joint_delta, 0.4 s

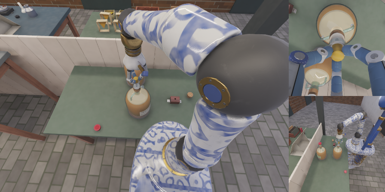R joints -52 7 -15 105 2 70 -59, 360 237 1067, -2 -1 -100, -9 100 0, 16, tips 0 -16 146, 16 9 146, -12 7 146. Torso joints 511. Base. Camera 6 158 1519, 50 5 -87, 11 -99 0

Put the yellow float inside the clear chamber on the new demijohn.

R500501501503500495500485t500503499i497498499m503499498 B500500500
